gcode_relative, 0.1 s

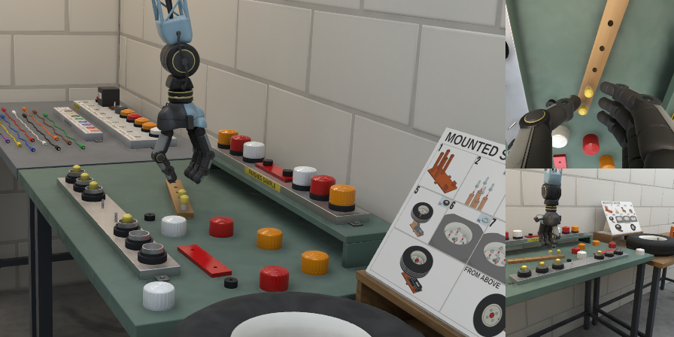R 686 78 945, 5 -2 -100, 97 -25 5, 31, tips 0 -28 176, 30 26 178, 0 26 178, -30 26 178. Camera -478 -1518 1448, 64 73 -24, 76 -65 5

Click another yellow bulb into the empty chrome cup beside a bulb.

G91 G1 X0.1 Y0.1 Z-2.1 A0.0 B0.0 C0.0 S30.9
